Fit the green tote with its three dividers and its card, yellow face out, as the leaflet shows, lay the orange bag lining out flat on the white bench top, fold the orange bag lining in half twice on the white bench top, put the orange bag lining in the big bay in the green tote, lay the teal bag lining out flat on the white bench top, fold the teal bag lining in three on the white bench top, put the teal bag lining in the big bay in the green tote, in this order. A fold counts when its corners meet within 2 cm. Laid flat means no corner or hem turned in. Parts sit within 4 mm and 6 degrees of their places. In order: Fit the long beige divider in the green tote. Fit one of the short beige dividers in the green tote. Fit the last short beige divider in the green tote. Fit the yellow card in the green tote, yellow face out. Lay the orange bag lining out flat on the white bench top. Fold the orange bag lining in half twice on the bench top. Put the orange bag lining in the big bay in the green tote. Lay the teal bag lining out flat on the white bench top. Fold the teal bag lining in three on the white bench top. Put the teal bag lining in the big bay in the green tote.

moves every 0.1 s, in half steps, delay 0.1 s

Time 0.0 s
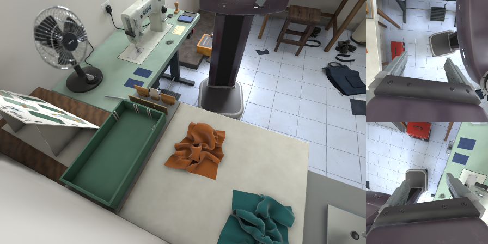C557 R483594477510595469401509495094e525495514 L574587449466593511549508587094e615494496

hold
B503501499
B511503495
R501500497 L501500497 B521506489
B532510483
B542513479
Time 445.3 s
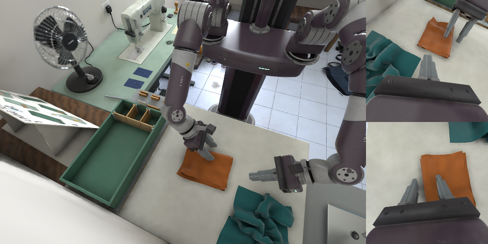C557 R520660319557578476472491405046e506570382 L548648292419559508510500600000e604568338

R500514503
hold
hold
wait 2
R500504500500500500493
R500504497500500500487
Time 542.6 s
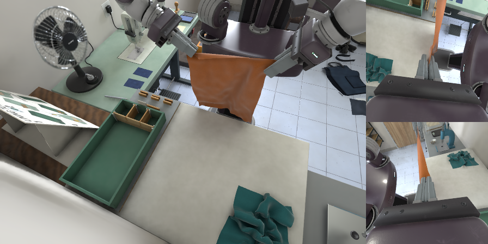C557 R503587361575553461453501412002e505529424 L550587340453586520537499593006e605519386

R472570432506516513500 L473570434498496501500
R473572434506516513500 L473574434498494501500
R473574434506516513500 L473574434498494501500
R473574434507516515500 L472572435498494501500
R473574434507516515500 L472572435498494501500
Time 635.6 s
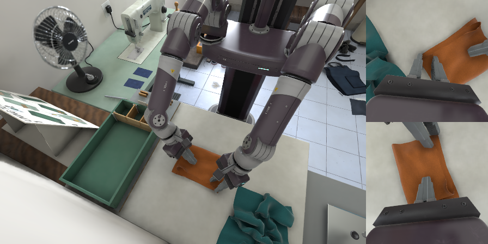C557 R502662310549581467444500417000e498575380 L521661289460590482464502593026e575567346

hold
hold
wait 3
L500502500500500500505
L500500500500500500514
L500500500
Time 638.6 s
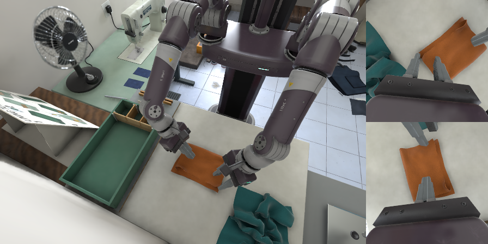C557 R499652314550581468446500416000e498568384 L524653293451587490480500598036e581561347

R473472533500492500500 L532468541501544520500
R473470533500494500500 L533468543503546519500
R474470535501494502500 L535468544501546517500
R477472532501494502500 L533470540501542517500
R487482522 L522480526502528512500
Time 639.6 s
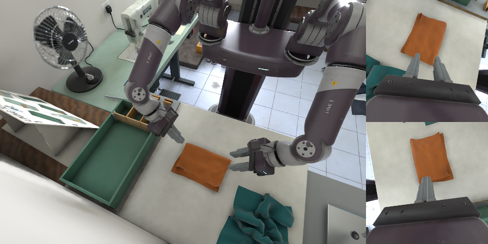C557 R492644323551581471452500413000e494562390 L534644304437576516524500597036e591557346

R501498502
hold
hold
R528516500499492498532 L482514523498512501509
R557534499497486500540 L465530542497524500514
R560544499498488501534 L462540545497524500500
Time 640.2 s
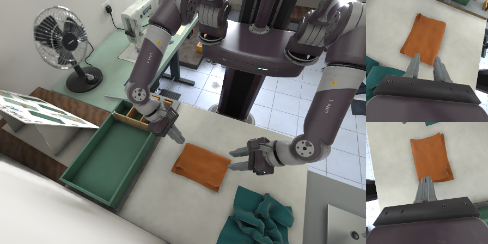C557 R495646323553580473455500411031e496563388 L531646307438576519530500596050e588560346

R543544501498490501500 L473542533498518501500
R523542499 L486542517498512501500
R506538495 L493538501
R498530488 L493528488
R493522482 L492520481
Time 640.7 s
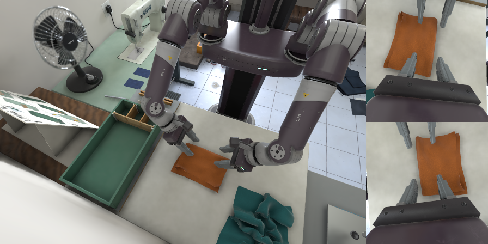C557 R503658322554581476460499408050e497570385 L526657312441577525541502591050e584568344

R492514481 L493514480
R493512482 L493514482
R497512490 L497510490
R499510498 L500508497
R500506500 L501508502
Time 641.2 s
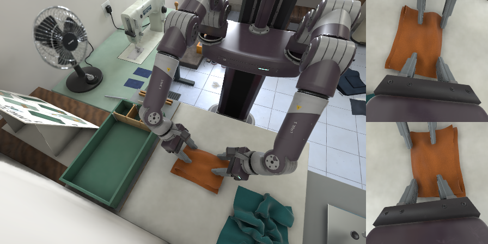C557 R501661318554581476460499408050e496576382 L524660308441576525541502591050e583573342

R500506500
hold
hold
R499506498498500501504 L500506500500498500504
R499506496498500501508 L500506497500498500508
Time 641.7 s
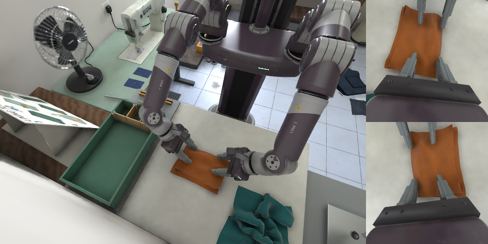C557 R501661317554580475460499408054e496576382 L524661308440576525541502591054e583574341

R499506496 L499506496
R499506498500500500504 L499506496499500498504
R499506496 L499506496
R500506497500500503504 L497504497499500498504
R499506496 L497504497
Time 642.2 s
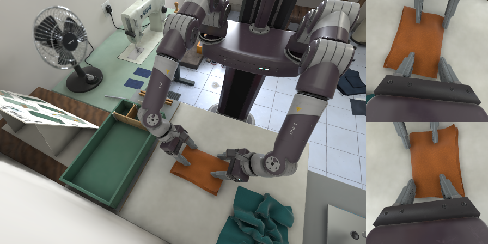C557 R500661316554580476460499408066e496577381 L523661306440576525541502591065e583575341

R500506497498500501504 L497504497500500500505
R499506496 L499504496
R499506498500500500503 L500504497502500499503
R500506497 L500504497
R499506498 L499504498
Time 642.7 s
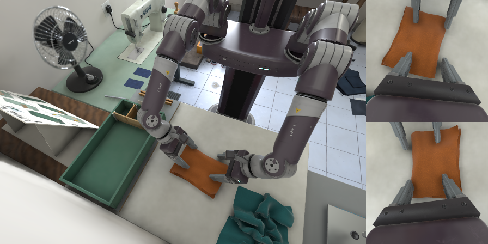C557 R500661315554580476460500408073e495578380 L523661305440576525541502591073e582576340

hold
hold
hold
R500488500 L501486502
R500470503498500501490 L504468502502498499491
R500458516501502504500 L512460508499500496500
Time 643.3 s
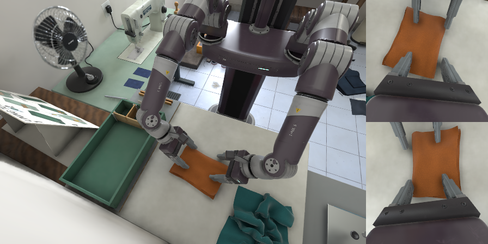C557 R499659315554580476460499408063e496576381 L522658305440576525540501591064e583574341

R500456534502504506487 L524458516496504493486
R502460548504506507500 L533462524497506490500
R499464555505506509485 L540466526497508487485
R499464558508506509500 L542468525496508485500
R498466554506506508500 L541470523496508485500
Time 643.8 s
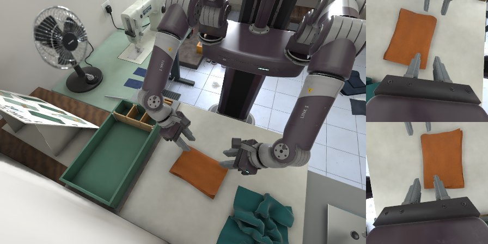C557 R499649326547585476455499411035e499560390 L531649310449582525545501589035e585561346

R498480535505504506500 L527480517
R500492516
hold
hold
hold
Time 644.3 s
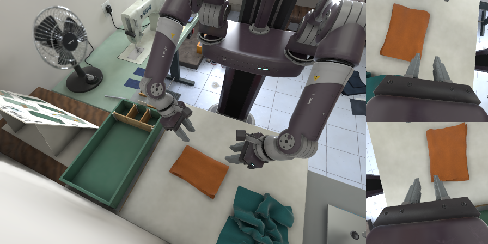C557 R499647330545587477454500411035e500556393 L534647311453584525547500588035e586557347

hold
R510522487495506507500 L483520499490502498500
R517546470489510515500 L464542491481502495500
R522558464487514519500 L456554488478504495500
R520552465489514517500 L460552489478504495500
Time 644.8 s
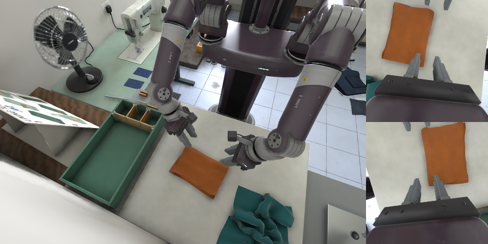C557 R501655325536588470449491414035e503559391 L528654310455588517548508587035e582561348

R515540480492508512500 L475540495483502499500
R506526495 L492526499
R503518500 L501520502
R501518502 L501518502
R501512502
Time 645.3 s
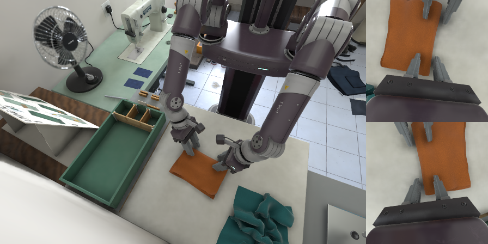C557 R503662322530589466447486417035e505563389 L525662309456589511549513586035e579566348

hold
hold
hold
R501504502500500500495 L500504500500500500495
R500502500498500501500 L500502500498500501500
R496502495495502504497 L499502498496500501492
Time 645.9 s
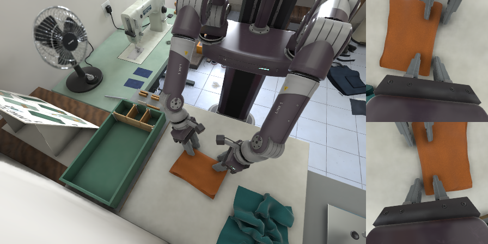C557 R503662323531589466447486417030e505563389 L525662309456589511549513586030e579566348

R495502494 L497502497496500501500
R498502494494500502495 L496502495497500503495
R496502493493500504500 L496502495495500504500
L497502497494500502500
R496502495497500503500
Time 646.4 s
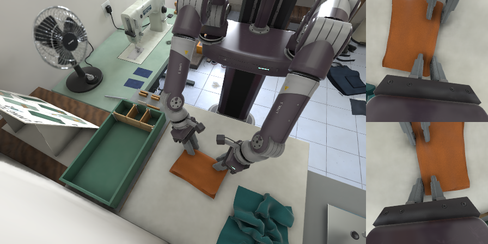C557 R503662322528588462446482418023e506563389 L524662308454589508549517585022e579566348

R498502494502500499497 L497502497504500499497
R498500494512500493500 L495500497515500493500
R500498494522500486500 L496498495525500487500
R499494498527500482500 L499496498528500484500
R498494501529500481497 L500494500530498483497
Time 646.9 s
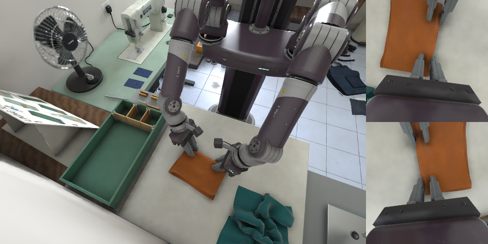C557 R502662321534590472446495416020e503566384 L523661307460590519550504587020e576571344

R497494500530500480500 L500496500531498481500
R499494498529500481500 L500496497530500483500
R500496500518500487500 L503498500519500489500
hold
R503498503500500500500 L504500505502500499500
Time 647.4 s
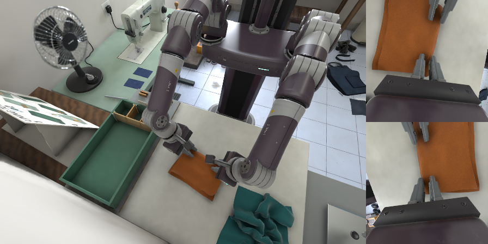C557 R501661320547588492447521418017e499573378 L523660306472588538548479585016e574585339

hold
hold
hold
hold
R500500500488500507495 L501502502490500506495
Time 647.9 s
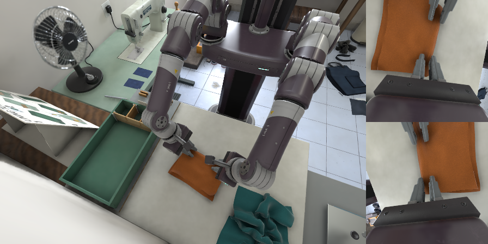C557 R502661320547588491447521418017e499574378 L523660306472588539549478585017e574586339

R500502497476500515492 L498504501476500515492
R500502497461500525495 L498504501460500523500
R500506497452500530500 L500508500452502527500
R499506498468500521500 L503506497467500517500
R496504498
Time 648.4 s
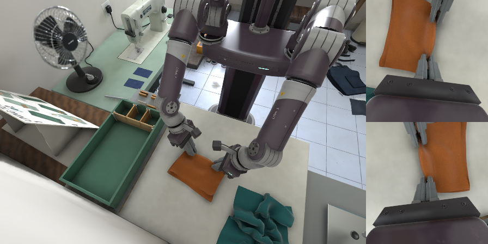C557 R501661320531588465446486417006e504564387 L523661306456589512549513586008e578569346

L499502496
R499502498
hold
hold
hold
R500478500512500493500 L500480500510500494500
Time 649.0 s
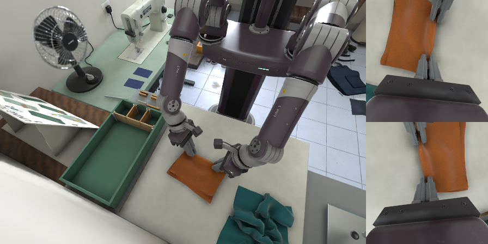C557 R501661319530589465446485417006e504564387 L523661305456589511549513586008e578568346

R497454497521500488500 L497456497517500489500
R491434489515500493495 L494436490512500493495
R489424483502498499500 L490424485502498499500
R486412480491498505500 L487414482491498505500
R485418482488498507500 L484420484488498507500
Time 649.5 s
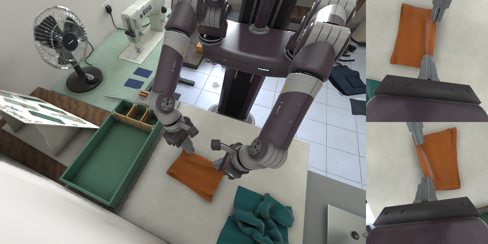C557 R499647316535589472446494416002e503557387 L521647303460590517549506587000e578563346

R491454489 L491454492491498505500
R496486495
hold
R501500502498500501500
R503498503
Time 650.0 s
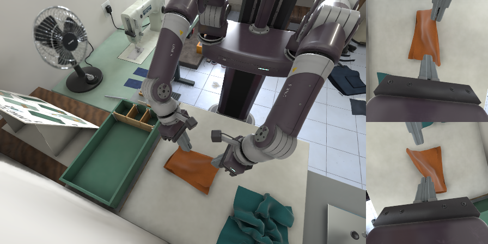C557 R497639314532589468447489416002e503554388 L519639301457590512548511587000e578559348

L503496503
hold
hold
hold
hold
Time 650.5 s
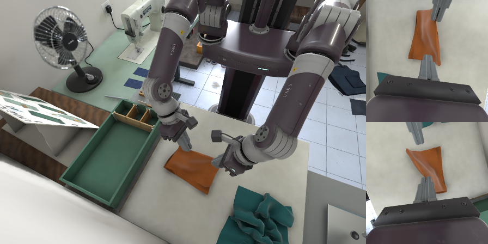C557 R497639314532589468447488416002e504554388 L519639301457590512548511587000e578559348

hold
L500504516494492518511
L499510530489484533522
L504512536484480540500
L506512535484480540511
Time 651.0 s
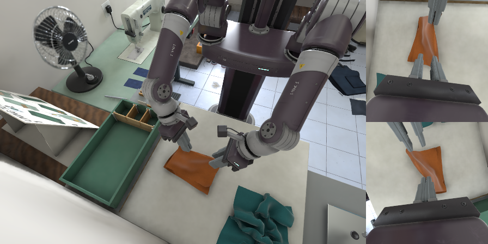C557 R497639314532589468447488416002e504554388 L518641305440580501536526590022e583554353

L506514532485480538500
L503514531485480538511
L503512529487482534500
L505508525487484532500
L504506520489488525500
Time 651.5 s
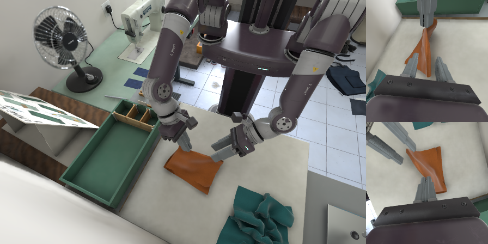C557 R497639314532589468447488416002e504554388 L520644312420556480509545589044e590560364

Re499500498 L503504513494494515500e523550543
hold
hold
hold
hold
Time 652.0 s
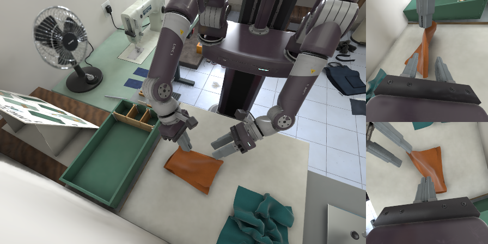C557 R497639314532589468447488416002e504554388 L520645314417550476503547588044e593566369

hold
hold
L501500502
hold
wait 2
L500502503500500500491
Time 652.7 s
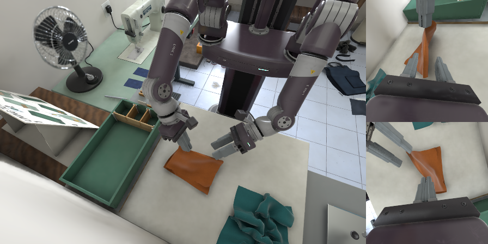C557 R497639314532589468447488416002e504554388 L520645314417550476503547588044e593566369

L497506503500498500482
L495508504
L495506504500500500491
L497506503
L496508501
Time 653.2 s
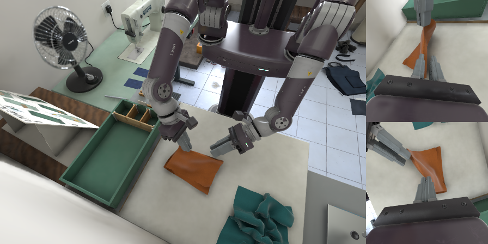C557 R497639314532589468447488416002e504554388 L519647314417550476503547588017e592568369

L494512500
L493512495
L494514492
L491514492
L491514492
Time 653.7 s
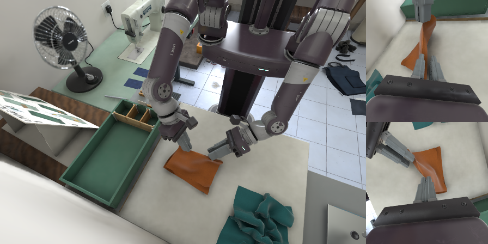C557 R497639314532589468447488416002e504554388 L516651312417550476503547588017e590572366

L492514494
hold
hold
L501498502
hold
hold
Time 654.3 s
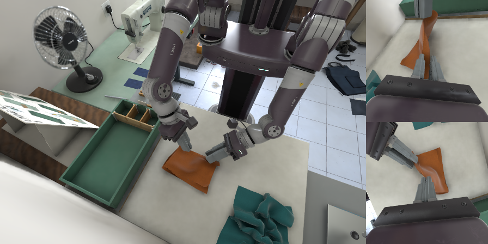C557 R497639314532589468447488416002e504554388 L515653311417550476503547588017e589574365

R503500503e499500498 L511484509e511496517
R502504506e499502498 L519470516e516478523
R505508509498500501500e501506502 L524466519500500497500e514464517
R506514513497500503500e501506502 L524472519505502493492e508454504
R510524518495500504500 L524482516517504480500
R511530519492502506500 L524490513528506468491
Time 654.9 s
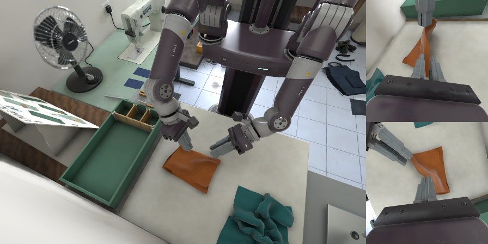C557 R498642316531589467447487416002e504554389 L520647315419554478505545589008e592564368

R512536521491502505500 L526498512533508462500
R514536522491502505500 L526498512533510462500
R513536525493502504500 L523498509525514468500
R513532525494502505500 L519500507519518476500
R514530522494502505500 L515502506514520480500
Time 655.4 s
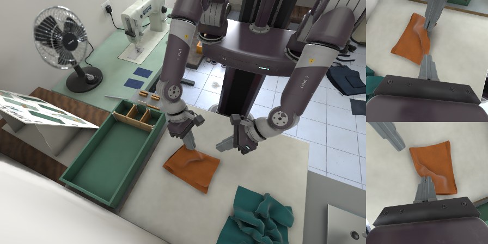C557 R501652321526588460447479418002e507555393 L526647317438578502524516596000e587554359

R514528520 L514502504513522484500
R512528521494500502500 L511502504513522484500
R512526521494502502500 L510504502511520485500
R509516514497502503500 L507502502508514491500
hold
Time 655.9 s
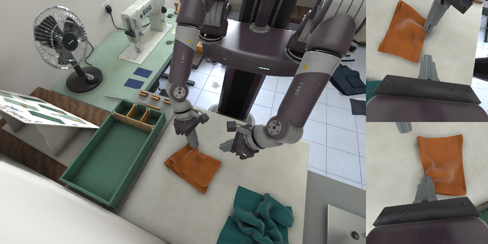C557 R504659326523586455446473420002e509558396 L528648318452585522542501591000e584557353

hold
hold
R500498503 L492516496496504495500
L481534490494508492500
L478542487492508491500
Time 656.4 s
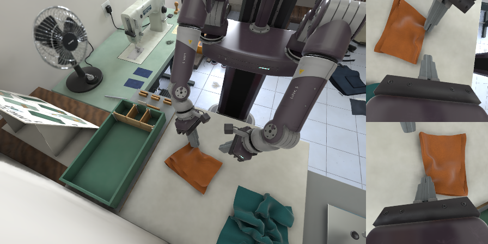C557 R504659327523587455446473420002e509558396 L527651317456587523546500589000e582560351

L480536486492508491500
L484528484
L487522485
L489518483
L490518485
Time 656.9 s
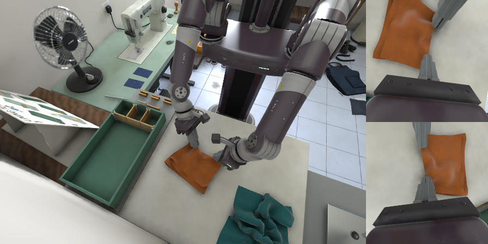C557 R504659326523587455446473420002e509558396 L522659313460589522549501587000e577569348

L494514490
L496510495
hold
hold
L501504502
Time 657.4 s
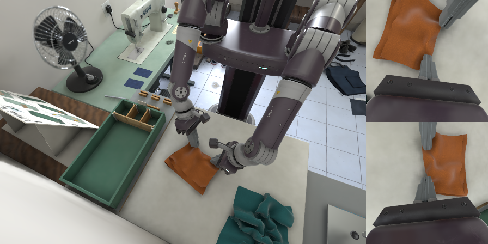C557 R504659327523587455446473420002e509558396 L521661311460589521549501587000e576572347

hold
L501504502500500500510
L500502500494500502508
L499502498490500506513
L499502498488500507500
L499500496490500506510
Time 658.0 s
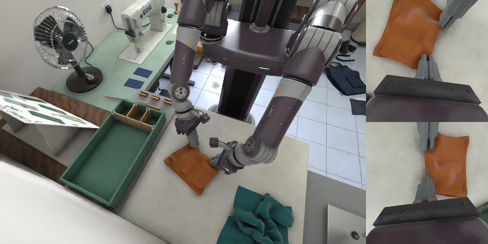C557 R504660326523587456446473420002e509558396 L521661310457589517549507587013e577570348

L498500494494500502500
L495498491500500500511
L494498490503500497500
L494498490503500497511
L495498491503500497500
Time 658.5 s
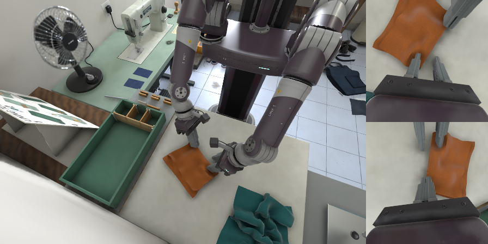C557 R504660326523587455446473420002e509558396 L520662308457589515549509587045e576572347

L495498491503500497511
L494498490
L494498490503500500511
L495498491
L495498491502500499510
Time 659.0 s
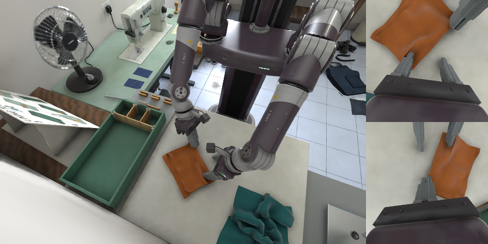C557 R504660326523587455446473420002e509558396 L518661305458589518550506587067e575576345

L495498491
L495500491500500500507
L495498491
L498498494
hold
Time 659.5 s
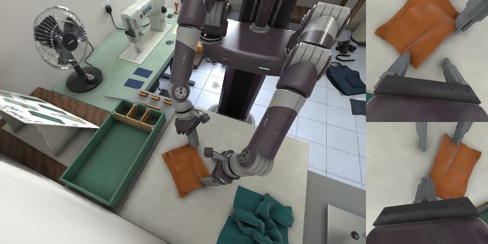C557 R504660326523587455446473420002e509558396 L516661302459589519550505587084e574579343

L500498500
hold
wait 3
R501498502498500501510 L501482502501498502497
R501498502498500501515 L500468500503496503483
R501498502 L497468500504494505500
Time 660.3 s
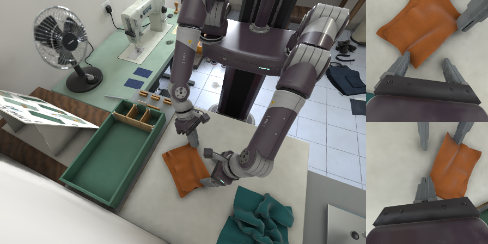C557 R504660326522586455446472420017e509558396 L516659302458589519549505587068e575577343

R501496502502500499500 L494480500506496508483
R498482501506502492500 L492486496506496508500
R496468501512506487496 L493492495506496508483
R490472498516508484500 L492494496506494508500
R486484493514510486492 L492494496506494508483
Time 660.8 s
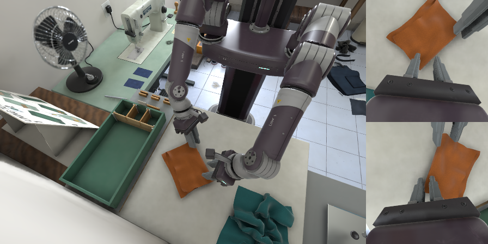C557 R504655326527587459443481420013e507555394 L514655301452585521545503589033e576579342

R483494489510512487500 L491494495506496508500
R483498486510512487493 L491496495506496508484
R481500484510510487500 L491498495506496508500
R481502484508510488500 L491502495506496508500
R483512486505508491500 L486512493
